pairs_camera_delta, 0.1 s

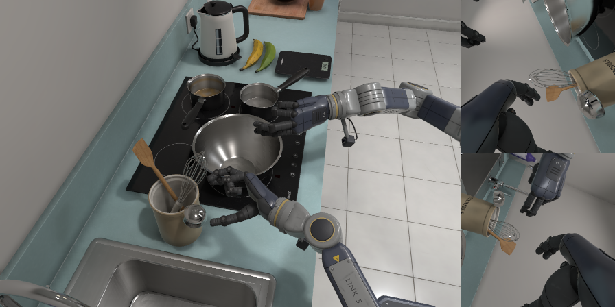R 90 -84 887, -86 -13 48, -48 49 -73, 85, tips 15 -3 125, 23 97 125, 6 97 125, -10 40 66, -21 39 60. L -32 99 789, -97 17 15, 5 81 -58, 85, tips 15 3 124, 23 -98 125, 6 -97 125, -10 -40 66, -22 -39 59. Camera 891, -2 -68 -74

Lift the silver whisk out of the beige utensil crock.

R: position x=-13 y=+8 z=-2 grip=-1 thumb thumb_x=+0 thumb_y=+0 thumb_z=-1 index index_x=+0 index_y=+0 index_z=+0 middle middle_x=+0 middle_y=+0 middle_z=+0 little little_x=+0 little_y=+0 little_z=+0 | L: position x=+18 y=+8 z=-13 rotation rx=+6.6 ry=+6.1 rz=+2.3 grip=+1 index index_x=+0 index_y=+0 index_z=+0 middle middle_x=+0 middle_y=+0 middle_z=+0 ring ring_x=+0 ring_y=+0 ring_z=+0 little little_x=+0 little_y=+0 little_z=+0
